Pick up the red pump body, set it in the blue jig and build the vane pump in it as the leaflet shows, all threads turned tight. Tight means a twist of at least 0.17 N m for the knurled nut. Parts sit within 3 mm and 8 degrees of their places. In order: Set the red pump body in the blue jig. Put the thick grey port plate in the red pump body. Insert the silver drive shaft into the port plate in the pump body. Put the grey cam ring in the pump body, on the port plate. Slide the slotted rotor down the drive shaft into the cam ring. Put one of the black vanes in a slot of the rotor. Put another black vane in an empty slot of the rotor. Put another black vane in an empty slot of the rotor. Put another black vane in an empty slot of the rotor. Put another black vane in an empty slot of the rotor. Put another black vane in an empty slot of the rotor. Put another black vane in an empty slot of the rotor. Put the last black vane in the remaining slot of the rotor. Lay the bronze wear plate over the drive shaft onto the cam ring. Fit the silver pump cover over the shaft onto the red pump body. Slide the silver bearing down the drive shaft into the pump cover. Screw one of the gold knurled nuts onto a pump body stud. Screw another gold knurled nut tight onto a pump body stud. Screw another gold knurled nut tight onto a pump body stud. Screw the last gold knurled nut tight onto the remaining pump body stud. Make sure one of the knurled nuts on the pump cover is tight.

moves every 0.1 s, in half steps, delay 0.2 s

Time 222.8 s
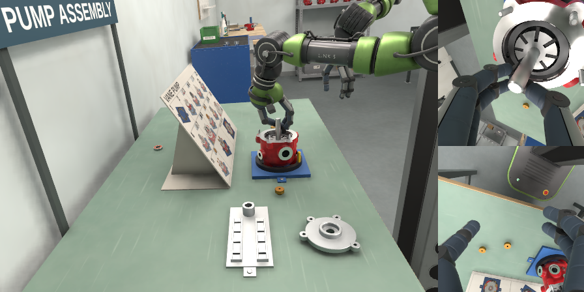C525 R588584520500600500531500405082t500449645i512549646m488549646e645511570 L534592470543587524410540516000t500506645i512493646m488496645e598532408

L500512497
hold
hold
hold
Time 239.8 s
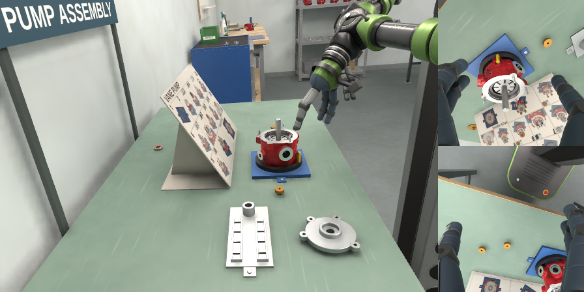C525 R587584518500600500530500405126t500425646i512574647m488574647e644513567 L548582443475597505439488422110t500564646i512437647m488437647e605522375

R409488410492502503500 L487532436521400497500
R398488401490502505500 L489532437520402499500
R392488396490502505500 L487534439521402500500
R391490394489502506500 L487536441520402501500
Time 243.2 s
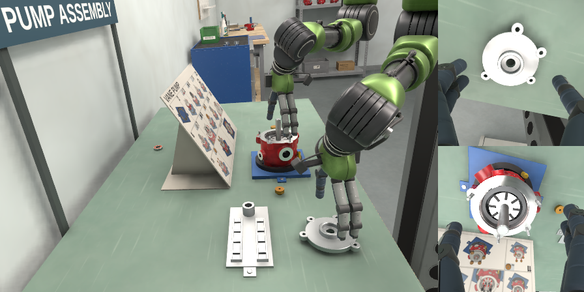C525 R531587462494600494522496403126t500425646i512574647m488574647e598531511 L543604382500600501489499599112t500565645i512436646m488436647e601530428

L503498503
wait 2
R502516504504504495500
R502534504508508491500
R502546504509510489500
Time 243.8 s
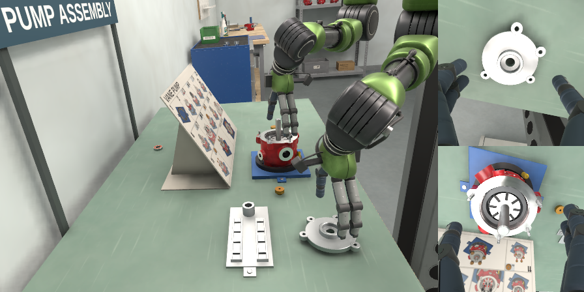C525 R531587462494600494522496402126t500425646i512574647m488574647e597531511 L544604383500600501489499599112t500565645i512436646m488436647e602530428

R502548504509508492500
R502544504
R502538501
R503534503
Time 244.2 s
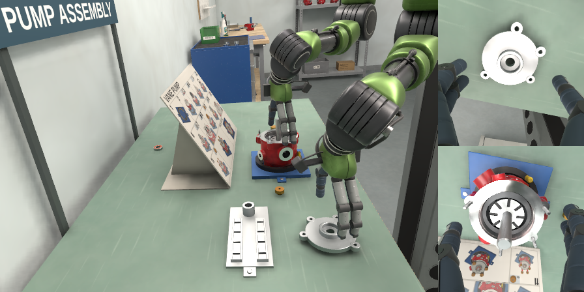C525 R531594463499600500517500401126t500425646i512574647m488574647e594530507 L544604383500600501489499599112t500565645i512436646m488436647e602530428

R503532503
R503522503
hold
hold
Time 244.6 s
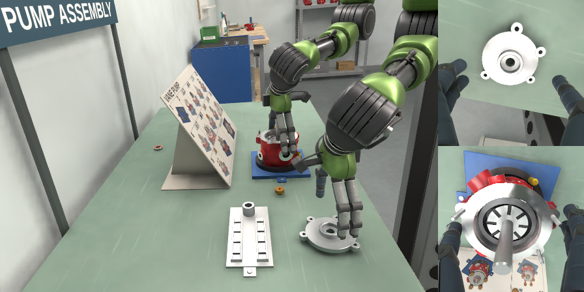C525 R531600463500600501517501401126t500425646i512574647m488574647e593530507 L544604383500600501489499599112t500565645i512436646m488436647e602530428

Rt500505500i500495500m500495500
hold
Rt500504499
Rt500504499i500497499m500497499
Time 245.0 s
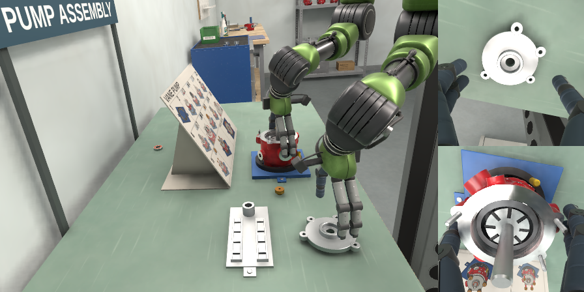C525 R531601463500600500517501401126t500428646i512571647m488571647e593530507 L544604383500600501489499599112t500565645i512436646m488436647e602530428

Rt500505500i500496499m500496499
Rt500506501i500496500m500496500
Rt500501501i500495500m500495500
Rt500507501i500495501m500495501
Rt500521503i500485503m500485503
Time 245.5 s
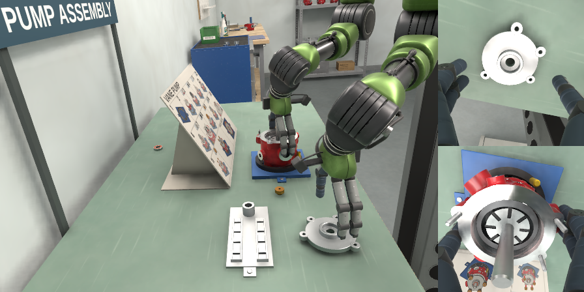C525 R531601463499600500517501401115t500433645i512565646m488565646e593530507 L544604383500600501489499599112t500565645i512436646m488436647e602530428

Rt500535502i500475503m500475503
Rt500536501i500471503m500471503
R503498500500500500500i500470503m500470503
Rt500532501
R503498497i500469503m500469503
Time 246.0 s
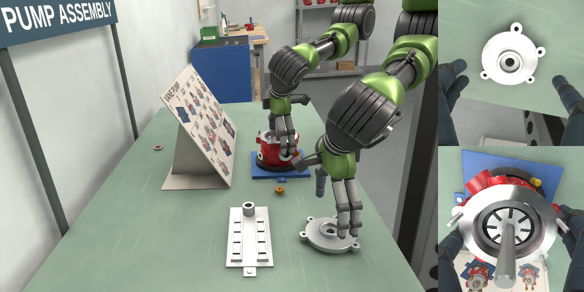C525 R531601464500600500516500401109t500439646i512566647m488565647e594530507 L544604383500600501489499599112t500565645i512436646m488436647e602530428

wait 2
R503496500
hold
R503494503
R503492503503498500500
hold
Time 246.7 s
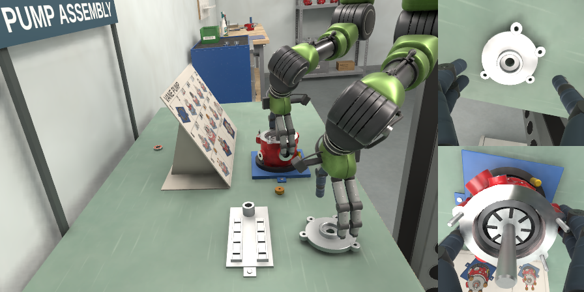C525 R531601464500600499516499401109t500439646i512566647m488565647e594530507 L544604383500600501489499599112t500565645i512436646m488436647e602530428

hold
hold
R506492505502498501500
R506492508
hold
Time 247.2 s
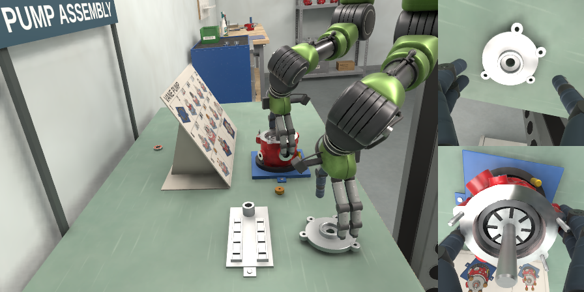C525 R531601464500600500517500401109t500440646i512566647m488566647e594530507 L544604383500600501489499599112t500565645i512436646m488436647e602530428

hold
Rt500529501i500467503m500467503
hold
hold
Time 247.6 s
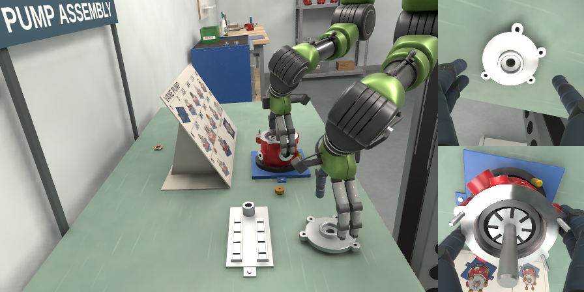C525 R531601464500600500517500401109t500441646i512566647m488566647e594530508 L543604382500600501489499599112t500565645i512436646m488436647e602530428

hold
R505494507502496501500
hold
R506494508
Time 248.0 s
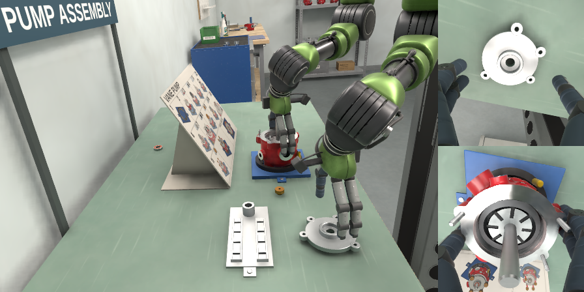C525 R531601465500600500518500402109t500441646i512566647m488566647e594530508 L543604383500600501489499599112t500565645i512436646m488436647e602530428

hold
hold
hold
R506494505501500498500
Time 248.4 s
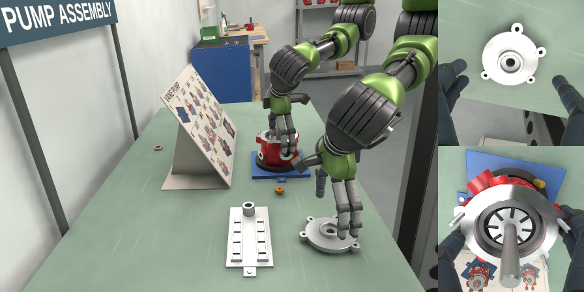C525 R531601465499600499518500402109t500441646i512566647m488566647e595530508 L543604383500600501489499599112t500565645i512436646m488436647e602530428

R505494507501502498500
hold
R503492505502504501500
hold
hold
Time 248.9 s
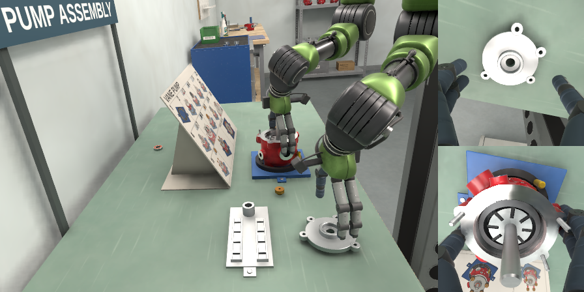C525 R531601465500600500517500402109t500441646i512566647m488566647e595530508 L544604383500600501489499599112t500565645i512436646m488436647e602530428

hold
R502494504
R500494503502504501500
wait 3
R499492502
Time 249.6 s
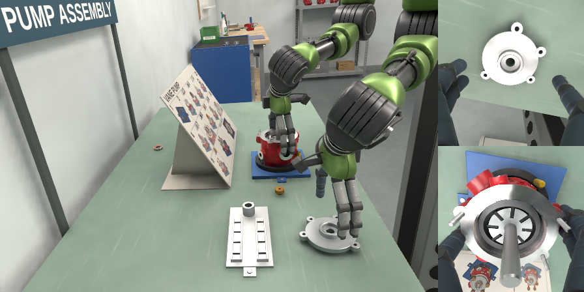C525 R531601465500600500516500401109t500440646i512566647m488566647e594530508 L544604383500600501489499599112t500565645i512436646m488436647e602530428

R497492503502504501500
hold
hold
R496490502
R496488502
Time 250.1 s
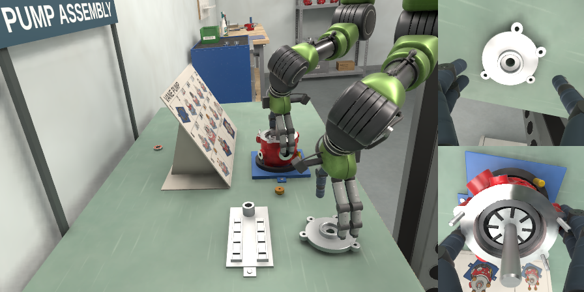C525 R531601465500600500515500401109t500440646i512566647m488566647e594530508 L544604383500600501489499599112t500565645i512436646m488436647e602530428

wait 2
R499490502
R500494503
R502496501502500501500
R503498503t500522501i500474503m500474503
Rt500507501i500491502m500491502
Rt500499500i500501500m500501500
Rt500498500i500502500m500502500
Rt500497500i500503500m500503500
Rt500497501i500503501m500503501
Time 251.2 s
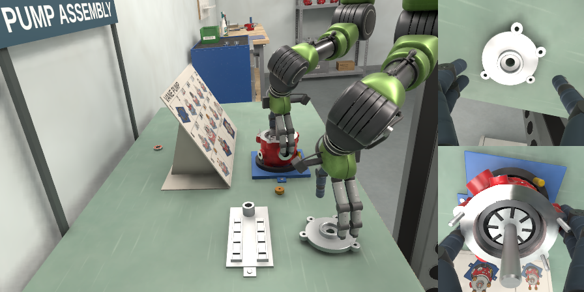C525 R531601465500600500515500401113t500438646i512569646m488569646e594530508 L544604383500600501489499599112t500565645i512436646m488436647e602530428

Rt500490501i500504501m500504501
Rt500489500m500503500
Ri500501500
hold
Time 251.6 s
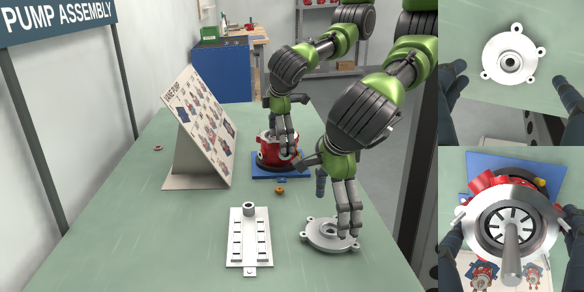C525 R531601465499600500515500401126t500427646i512574647m488574647e594530508 L544604383500600501489499599112t500565645i512436646m488436647e602530428

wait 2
R503476500
R503452500499498502500
R504428501495494506500
R500418506489490509500t500504500i500496500m500495500
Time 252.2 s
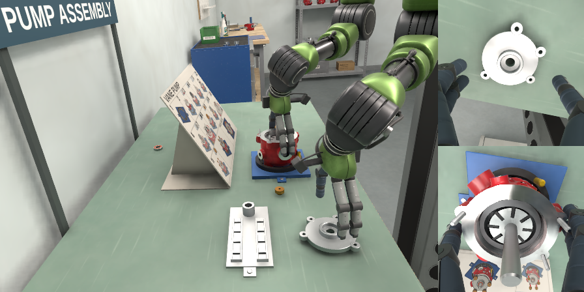C525 R531599465499600500515500401126t500425646i512574647m488574646e594530508 L544604383500600501489499599112t500565645i512436646m488436647e602530428

R484414521481492513500t500512500i500488500m500488500
R465418544477496512500i500489500m500488500
R437432578479502509500t500510499i500489499m500489499
R420450608487504502500t500510500i500489500m500489500
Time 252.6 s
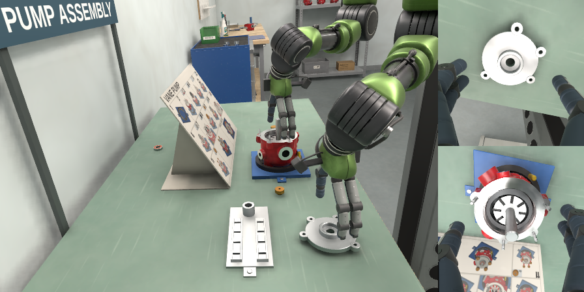C525 R530586466494600493519494402115t500433646i512565647m488565647e599531514 L544604383500600501489499599112t500565645i512436646m488436647e602530428

R419476633497500497500t500511500i500489500m500489500
R425498647505492497500t500504500i500495500m500494500
R440516657511484496500t500504500i500496500m500496500
R450528664514480496500m500498500
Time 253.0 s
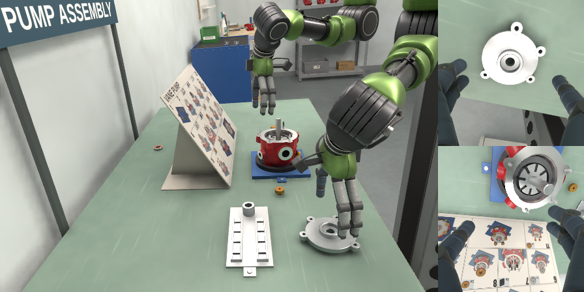C525 R517579484494599485519487403089t500446646i512552647m488552647e598532517 L544604383500600501489499599112t500565645i512436646m488436647e602530428

R459534666515474498500t500512500i500491500m500491500
R463538667513472498500t500502500i500498500m500497500
R465542665513470498500i500501500m500502500
R465544665510468498500m500504500
